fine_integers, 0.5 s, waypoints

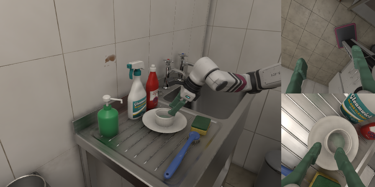R 391 -454 108, 39 -26 -88, -31 -94 14, 32. L 271 288 371, 0 0 -100, 0 -100 0, 100. Camera 594 198 499, -10 -89 -44, -99 10 1
39122,-45450,10769,28292,-3982,6475,3200,27058,28780,37102,31416,0,-12,10000

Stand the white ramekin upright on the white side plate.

37492,-44978,15166,28370,-3981,6347,8222,27052,28755,37112,31418,-3,4,10000
